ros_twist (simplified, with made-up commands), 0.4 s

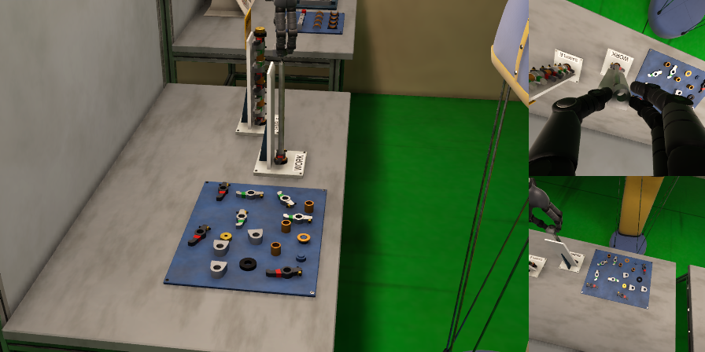R 636 -495 386, 0 0 -100, -16 99 0, 27, tips 0 -19 178, 15 31 178, -15 31 183. Base. Camera 667 1320 1022, 1 -86 -51, -100 -1 0

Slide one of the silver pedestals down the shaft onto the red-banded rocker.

twist: {linear: {x: 0.001, y: -0.002, z: -0.029}, angular: {x: 0.01, y: -0.01, z: -0.01}}
gripper: {position: 0.013}
thumb: {thumb_x: 0.000, thumb_y: 0.000, thumb_z: 0.000}
index: {index_x: 0.000, index_y: 0.000, index_z: 0.000}
middle: {middle_x: 0.000, middle_y: 0.000, middle_z: 0.000}
cmd_vel: {linear: {x: 0.000, y: 0.000}, angular: {z: -0.002}}
